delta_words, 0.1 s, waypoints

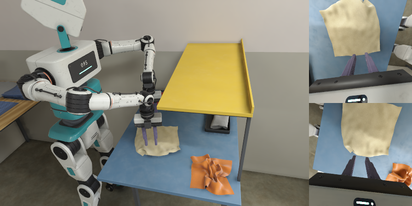R -82 750 850, 1 100 0, 100 -1 -3, 38. L -77 751 1070, 1 100 0, -100 1 3, 36. Base. Camera 841, -4 52 85, 100 9 0

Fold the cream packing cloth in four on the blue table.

R left 6 down 1 away 4 cw 4 close 2 L right 7 away 2 cw 3 open 1 B500500500
